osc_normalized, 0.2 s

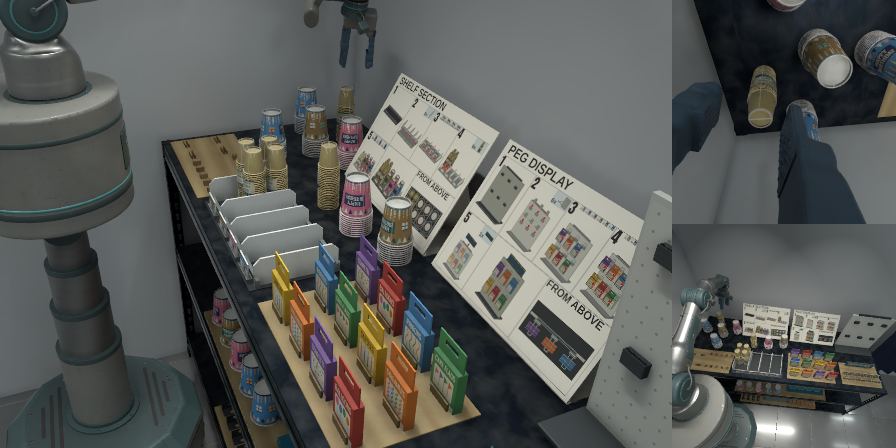R 772 130 256, -4 22 -97, -93 34 12, 52. Base. Camera 95 -1420 746, 34 79 -51, 92 -38 2

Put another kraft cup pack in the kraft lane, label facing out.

[0.003, 0.000, -0.002, 0.000, 0.000, 0.000, -0.15, 0.038, 0.267, 0.000]
